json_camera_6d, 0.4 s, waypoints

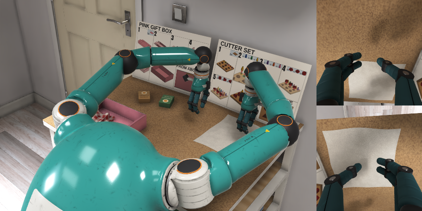R 345 80 1390, 0 85 52, -65 39 -65, 35, tips 0 -27 145, 12 25 147, -12 25 147. L 171 7 1508, -1 85 52, 64 -40 66, 35, tips 0 27 145, 12 -26 146, -12 -25 147. Base. Camera 897, 0 -85 -53
{"right": {"position": [0.345, 0.080, 1.390], "rotation": [0.761, 0.338, -0.553, -0.649, 0.394, -0.651], "gripper": 0.035, "thumb": [0.000, -0.027, 0.145], "index": [0.012, 0.025, 0.147], "middle": [-0.012, 0.025, 0.147]}, "left": {"position": [0.171, 0.007, 1.508], "rotation": [-0.767, -0.339, 0.545, 0.642, -0.397, 0.656], "gripper": 0.035, "thumb": [0.000, 0.027, 0.145], "index": [0.012, -0.026, 0.146], "middle": [-0.012, -0.025, 0.147]}, "base": [0.000, 0.000, 0.000]}

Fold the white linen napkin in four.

{"right": {"position": [0.344, 0.080, 1.390], "rotation": [0.761, 0.338, -0.554, -0.649, 0.393, -0.651], "gripper": 0.035, "thumb": [0.000, -0.027, 0.145], "index": [0.012, 0.025, 0.147], "middle": [-0.012, 0.025, 0.147]}, "left": {"position": [0.171, 0.007, 1.508], "rotation": [-0.767, -0.339, 0.545, 0.642, -0.397, 0.656], "gripper": 0.035, "thumb": [0.000, 0.027, 0.146], "index": [0.012, -0.026, 0.146], "middle": [-0.012, -0.025, 0.147]}, "base": [0.005, -0.016, -0.006]}
